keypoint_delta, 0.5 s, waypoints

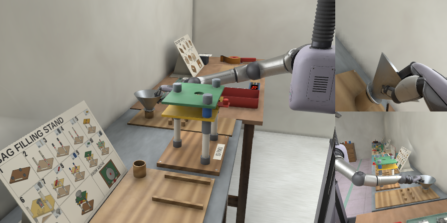R -57 523 1462, -58 81 6, -80 -59 10, 0, tips 14 33 104, 18 42 105, 4 40 104, -11 41 101. Base. Camera 617, 0 37 93, 100 1 0

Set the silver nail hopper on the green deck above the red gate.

R526431499458469491464462488t506540471i496472482m501490494r501496498 B500500500
